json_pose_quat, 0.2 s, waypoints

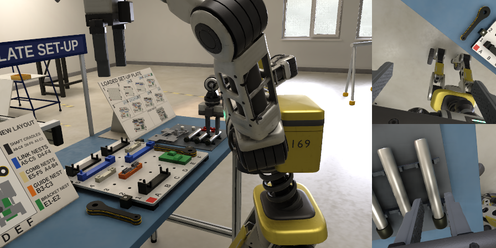R 142 -502 916, 0 0 -100, -92 40 0, 30. L 334 226 1313, 0 0 -100, 0 -100 0, 110. Base. Camera 150 864 1403, 7 -95 -31, -100 -6 -4
{"right": {"position": [0.142, -0.502, 0.916], "rotation": [0.001, -0.550, 0.835, -0.001], "gripper": 0.030}, "left": {"position": [0.334, 0.226, 1.313], "rotation": [0.001, 1.000, 0.000, 0.000], "gripper": 0.110}, "base": [0.000, 0.000, 0.000]}

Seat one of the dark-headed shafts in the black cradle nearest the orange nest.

{"right": {"position": [0.141, -0.501, 0.901]}}
